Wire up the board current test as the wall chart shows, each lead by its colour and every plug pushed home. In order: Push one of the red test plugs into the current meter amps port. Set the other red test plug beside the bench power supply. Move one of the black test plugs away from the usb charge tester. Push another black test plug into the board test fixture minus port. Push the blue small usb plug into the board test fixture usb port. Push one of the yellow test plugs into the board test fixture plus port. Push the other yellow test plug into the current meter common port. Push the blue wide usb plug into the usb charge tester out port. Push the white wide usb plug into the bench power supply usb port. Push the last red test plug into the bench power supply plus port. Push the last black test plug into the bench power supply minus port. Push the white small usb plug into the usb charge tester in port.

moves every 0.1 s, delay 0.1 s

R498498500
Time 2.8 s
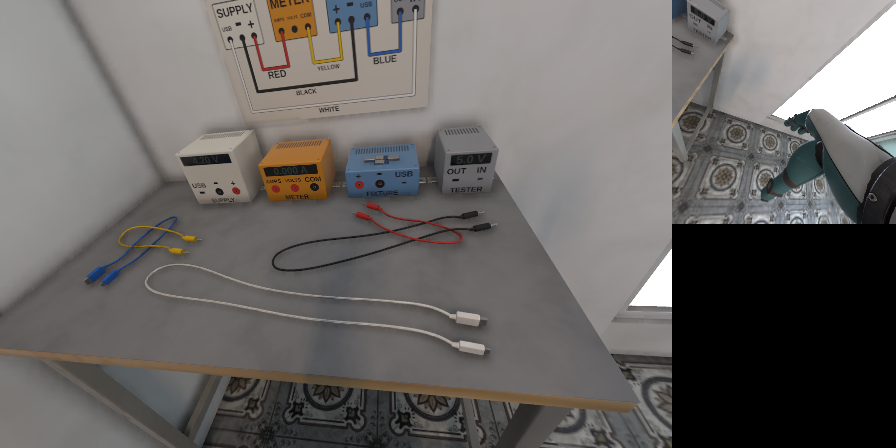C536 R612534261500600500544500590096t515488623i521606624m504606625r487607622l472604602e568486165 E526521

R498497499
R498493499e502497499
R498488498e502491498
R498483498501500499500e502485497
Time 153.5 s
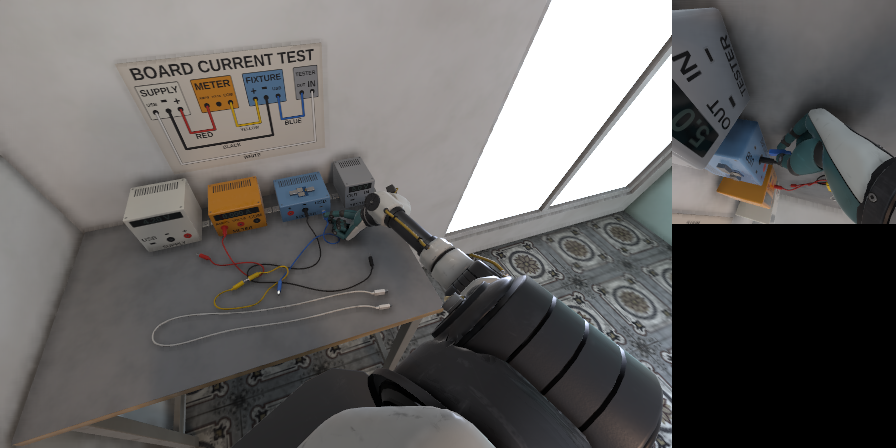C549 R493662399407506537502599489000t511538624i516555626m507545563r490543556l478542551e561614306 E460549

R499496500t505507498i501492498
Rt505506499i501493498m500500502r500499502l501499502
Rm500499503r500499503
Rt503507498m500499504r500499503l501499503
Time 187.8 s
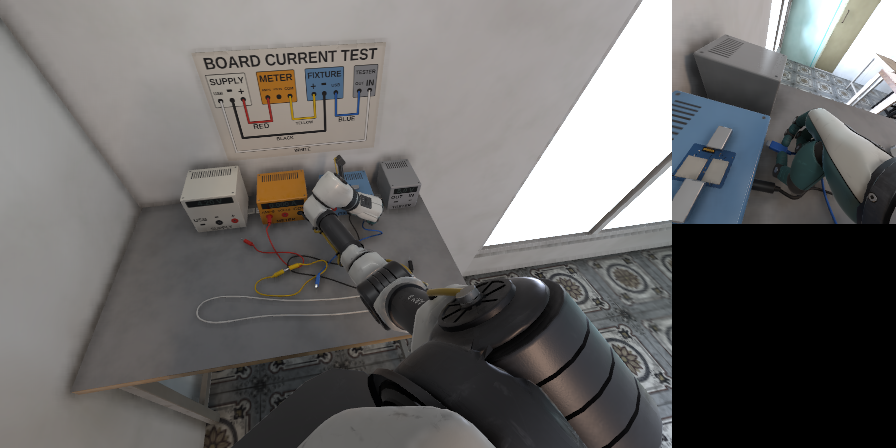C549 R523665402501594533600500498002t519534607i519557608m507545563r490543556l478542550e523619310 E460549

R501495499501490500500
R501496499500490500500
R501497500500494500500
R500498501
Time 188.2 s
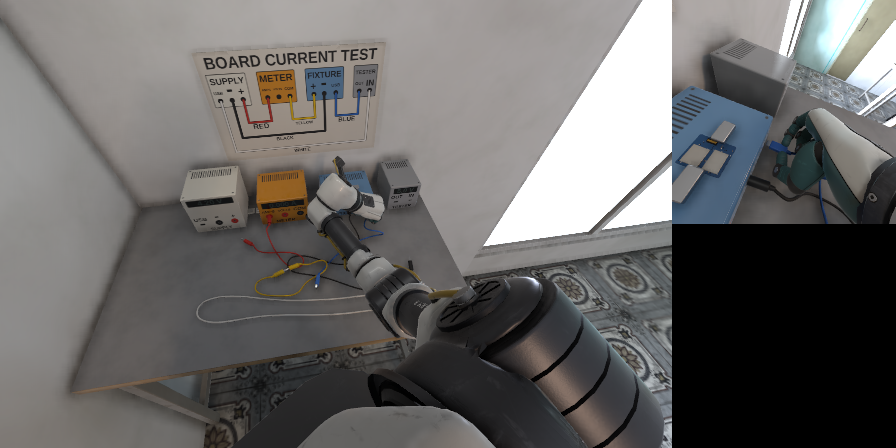C549 R523664403496594533599500512002t519534607i519557608m507545563r490543556l478542550e527621308 E460549

R499498502
R498498502
R499498502
R499498502t502509496i501491495l500500501
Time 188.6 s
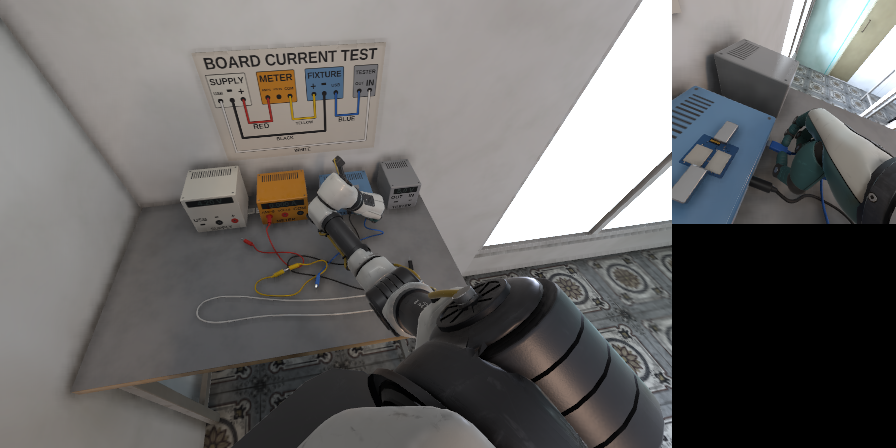C549 R523664404496594533599500512002t518534607i519557608m507545563r490543556l478542550e527621308 E460549

R499498502t502510495i501490494
Rt503512494i502488493
Rt503514493i503487492
R499498501t503516492i503485491l501500500
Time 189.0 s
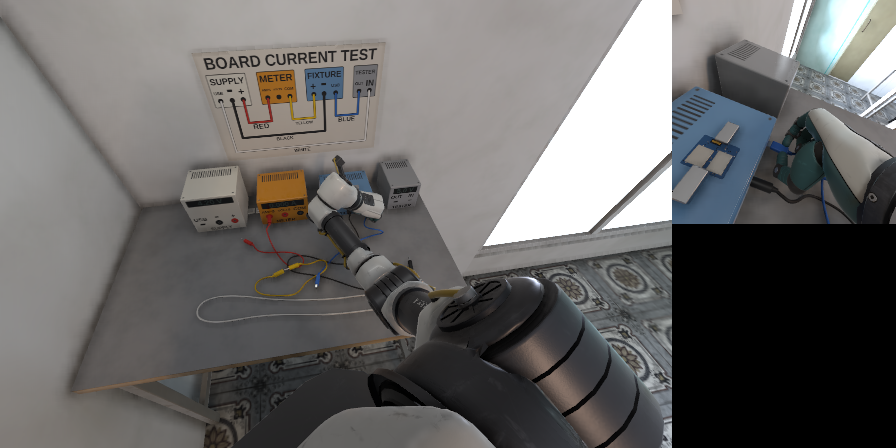C549 R523664404496594534599500512002t518534606i518557608m507545563r490544556l478542551e526621309 E460549

Rt503517490i504484489
hold
hold
R499498499
R500499498
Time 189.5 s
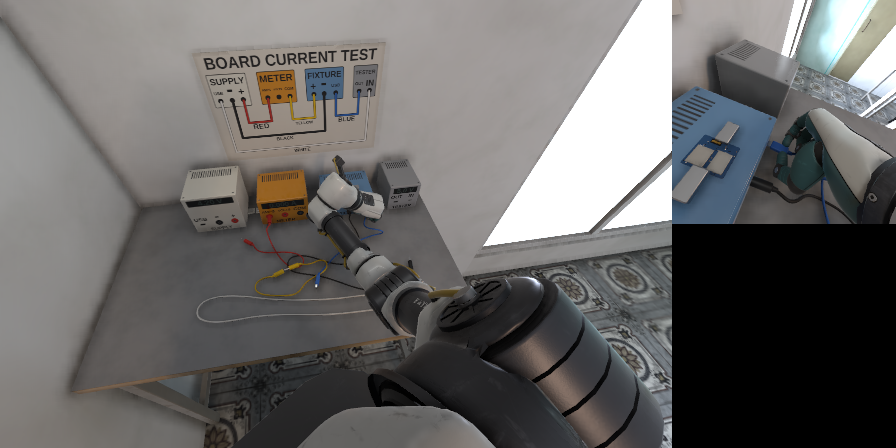C549 R523664404496594534599500512002t518534606i518557608m507545563r490544556l478542551e526621309 E460549

R500500497
R500501498t502515492i503486491
R499500499t501511495i502490494m500501499
R499498500t501508497i502492496
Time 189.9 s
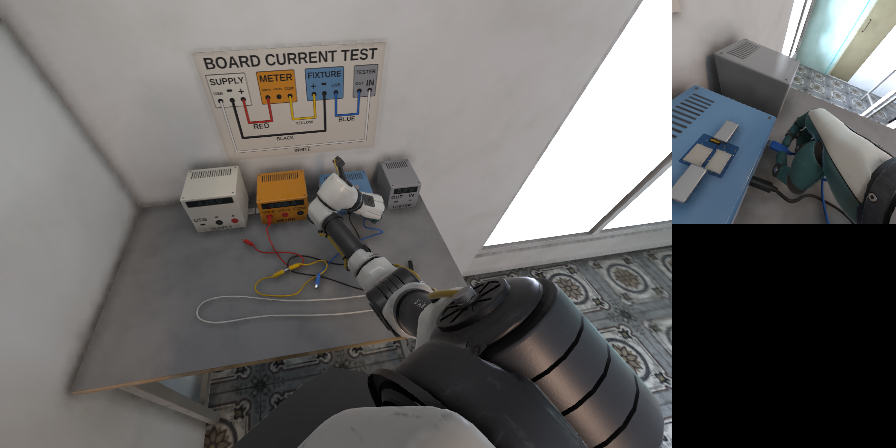C549 R523664403496594534599500512002t519534607i518557608m507545563r490544556l478542551e527621308 E460549

R499497501t501508496
R499498502
Rt501510495i501490494m500499501
Rt501511494i501489493
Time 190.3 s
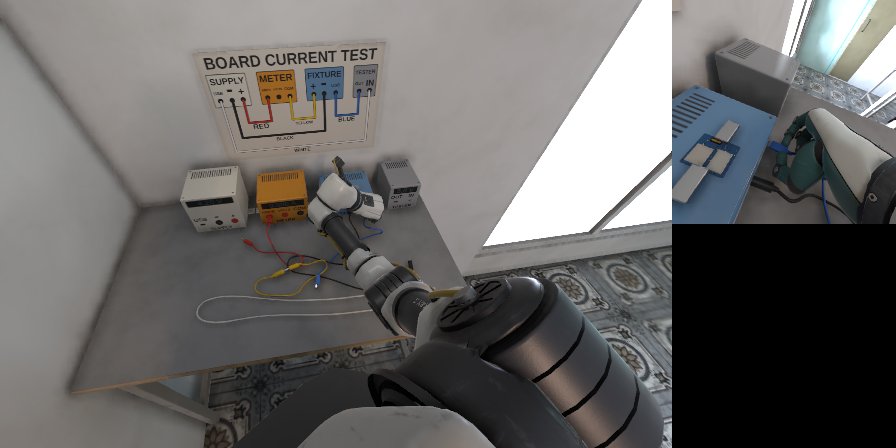C549 R523664404496594533599500512003t519534606i519557608m507546562r490544556l478542551e526621309 E460549

Rt502513493i502487492
Rt502515492i503486491
Rt502516491i503485490
Rt502517491i503484489
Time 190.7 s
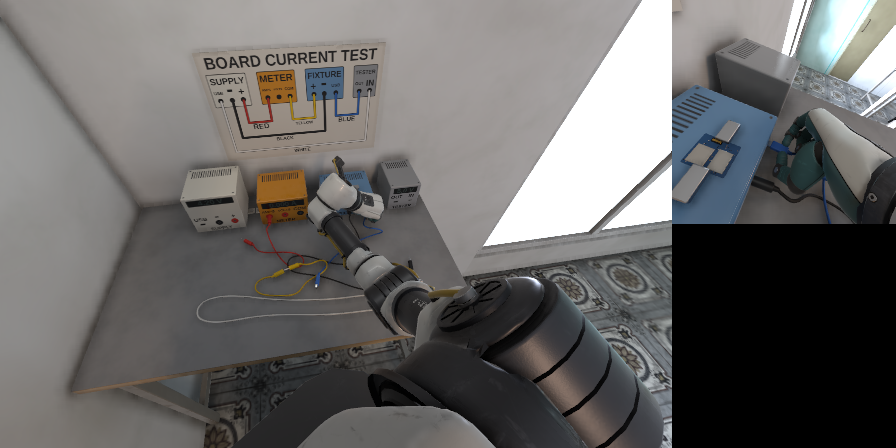C549 R523664404496594533599500512002t519534606i519557608m507545563r490544556l478542551e526621309 E460549

hold
R499498502
R499498502
R499498503
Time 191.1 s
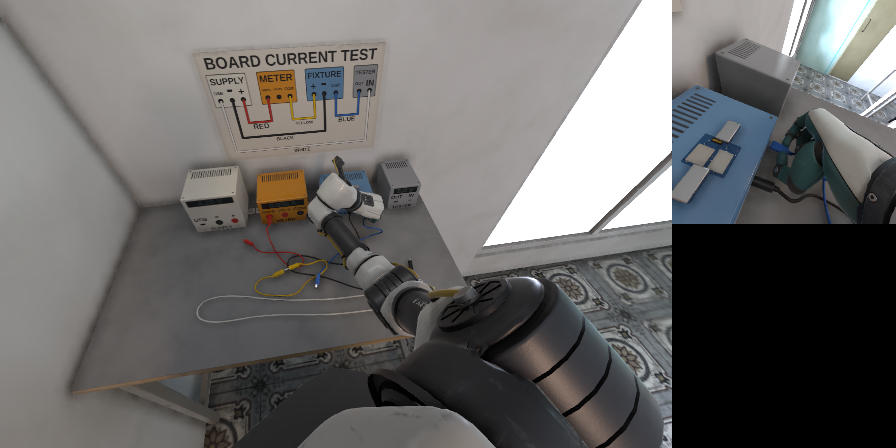C549 R523664404496594534599500512002t518534606i518557608m507545563r490544556l478542551e526621309 E460549

R498498504
hold
R498498504
hold
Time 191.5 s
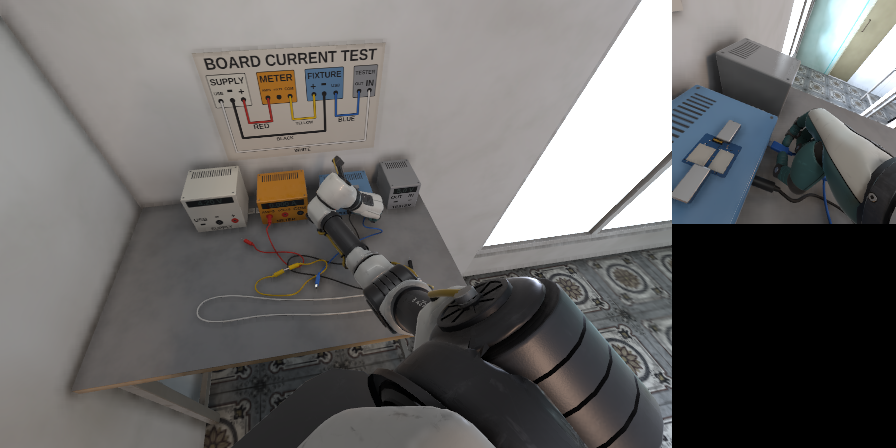C549 R523664405496594533599500512002t518534606i518557608m507545563r490544556l478542551e525620310 E460549

hold
hold
hold
hold
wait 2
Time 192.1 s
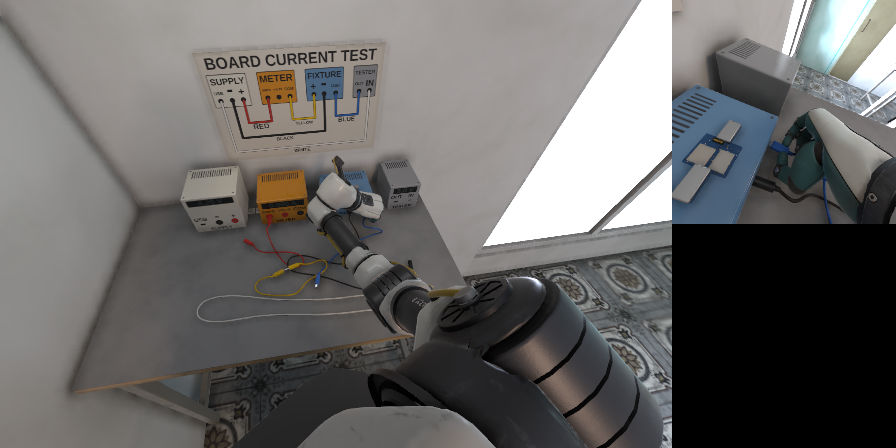C549 R523665405496594533599500512002t518534606i518557608m507545563r490544556l478542551e525620310 E460549

hold
R498497505t503519489i504483489
Rt503520488i504482488
R498497506t504520488i505481487
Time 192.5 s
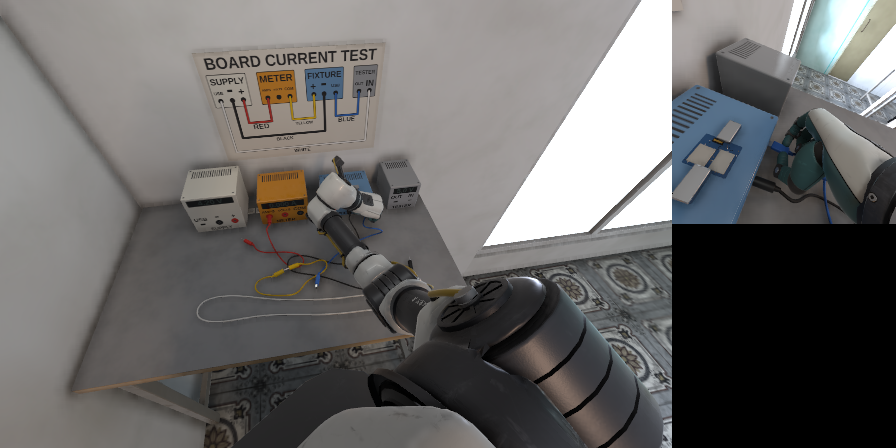C549 R523664405496594533599500512002t517534606i518557608m507545563r490544556l478542551e525620310 E460549

R497497506i504481487
hold
hold
hold
